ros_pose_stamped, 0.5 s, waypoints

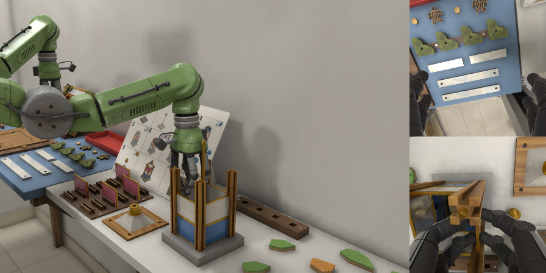R 573 -239 135, 2 -10 -100, -21 97 -10, 1, tips 18 -9 147, 18 9 146, -18 9 147, -18 -9 147. L 358 402 224, 0 0 -100, 0 -100 0, 126, tips 18 74 147, 18 -74 147, -18 -74 147, -18 74 147. Base. Camera 158 -1080 561, 45 84 -30, 88 -47 1
right_pose: {position: {x: 0.5733, y: -0.2391, z: 0.1351}, orientation: {x: -0.104, y: 0.993, z: -0.049, w: 0.005}}
right_gripper: {position: 0.0013}
right_thumb: {thumb_x: 0.0180, thumb_y: -0.0087, thumb_z: 0.1469}
right_index: {index_x: 0.0184, index_y: 0.0086, index_z: 0.1465}
right_middle: {middle_x: -0.0184, middle_y: 0.0085, middle_z: 0.1468}
right_ring: {ring_x: -0.0184, ring_y: -0.0088, ring_z: 0.1467}
left_pose: {position: {x: 0.3584, y: 0.4016, z: 0.2239}, orientation: {x: -1.000, y: 0.000, z: 0.001, w: 0.000}}
left_gripper: {position: 0.1261}
left_thumb: {thumb_x: 0.0184, thumb_y: 0.0740, thumb_z: 0.1466}
left_index: {index_x: 0.0184, index_y: -0.0741, index_z: 0.1465}
left_middle: {middle_x: -0.0184, middle_y: -0.0741, middle_z: 0.1465}
left_ring: {ring_x: -0.0184, ring_y: 0.0741, ring_z: 0.1465}
base: {forward: 0.0000, left: 0.0000, turn_left: 0.000}

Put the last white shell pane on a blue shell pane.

right_pose: {position: {x: 0.5738, y: -0.2397, z: 0.1328}, orientation: {x: -0.104, y: 0.993, z: -0.049, w: 0.004}}
right_gripper: {position: 0.0113}
right_thumb: {thumb_x: 0.0181, thumb_y: -0.0129, thumb_z: 0.1469}
right_index: {index_x: 0.0184, index_y: 0.0133, index_z: 0.1465}
right_middle: {middle_x: -0.0184, middle_y: 0.0133, middle_z: 0.1468}
right_ring: {ring_x: -0.0184, ring_y: -0.0133, ring_z: 0.1467}
left_pose: {position: {x: 0.3590, y: 0.4014, z: 0.2238}, orientation: {x: -1.000, y: 0.000, z: 0.001, w: 0.000}}
base: {forward: 0.0002, left: -0.0001, turn_left: 0.000}
